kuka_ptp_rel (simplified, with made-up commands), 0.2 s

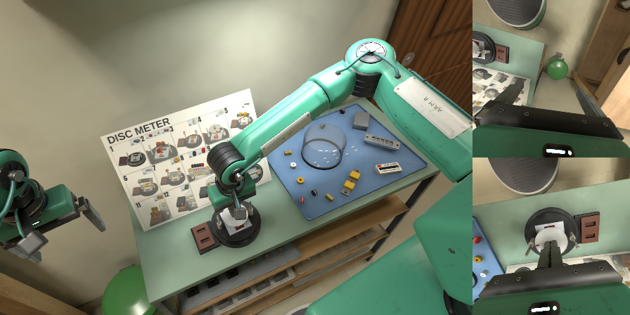R joints 101 4 -105 99 -82 74 -83, 470 103 81, 0 0 -100, 7 100 0, 3. L joints 117 75 -96 110 -76 107 -144, 478 442 271, -1 -1 -100, 0 100 -1, 110. Torso joints 600. Base. Camera 109 242 763, 59 -26 -76, -48 -87 -7

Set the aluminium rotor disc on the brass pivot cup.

R: PTP_REL {A1 -0.26, A2 -0.16, A3 -0.22, A4 -0.16, A5 -0.23, A6 -0.18, A7 0.33}
R: GRIP(4.2)
